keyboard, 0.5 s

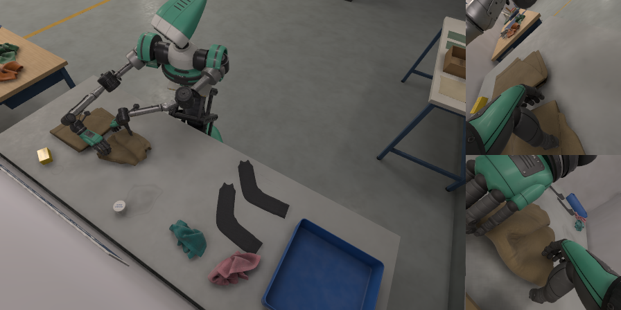R -684 1118 787, 2 99 -17, 96 -6 -28, 74, tips 15 2 124, 21 91 125, 4 92 125, -13 92 122, -27 90 109. L -599 1130 937, 4 100 -3, 87 -5 -50, 83, tips 15 3 124, 21 -95 126, 4 -95 125, -12 -96 121, -27 -93 108. Base. Camera 1161, 4 82 57, 100 -5 0

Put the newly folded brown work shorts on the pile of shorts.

R> d3 f15 w7 L> a1 f15 s7 thumb 0 -1 0
